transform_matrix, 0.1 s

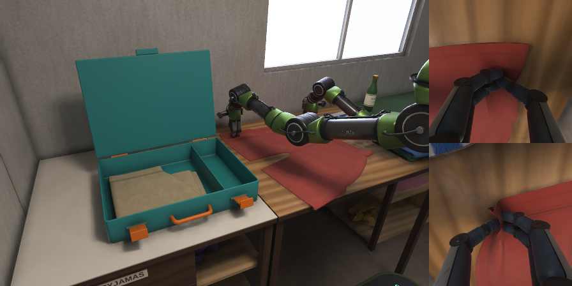R 746 -45 16, -3 0 -100, -100 7 3, 2, tips 0 -10 142, 12 10 144, -12 9 144. L 829 341 17, -2 0 -100, 99 -14 -2, 0, tips 0 2 139, 12 -5 143, -12 -4 142. Base. Camera -257 950 620, 80 -37 -46, -43 -90 -1
right matrix: -0.070 -0.997 -0.025 0.746 -0.998 0.070 0.001 -0.045 0.000 0.025 -1.000 0.016; gripper: 0.002; thumb: 0.000 -0.010 0.142; index: 0.012 0.010 0.144; middle: -0.012 0.009 0.144
left matrix: 0.136 0.991 -0.019 0.829 0.991 -0.136 -0.002 0.341 -0.004 -0.018 -1.000 0.017; gripper: 0.000; thumb: 0.000 0.002 0.139; index: 0.012 -0.005 0.143; middle: -0.012 -0.004 0.142
base: 0.000 0.000 0.000

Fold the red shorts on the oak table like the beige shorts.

right matrix: -0.070 -0.997 -0.026 0.743 -0.998 0.070 0.001 -0.045 0.001 0.026 -1.000 0.016; gripper: 0.000; thumb: 0.000 0.005 0.135; index: 0.012 -0.001 0.140; middle: -0.012 -0.002 0.139
left matrix: 0.136 0.990 -0.019 0.825 0.991 -0.136 -0.002 0.340 -0.004 -0.019 -1.000 0.017; thumb: 0.000 -0.008 0.134; index: 0.012 0.005 0.139; middle: -0.012 0.004 0.139
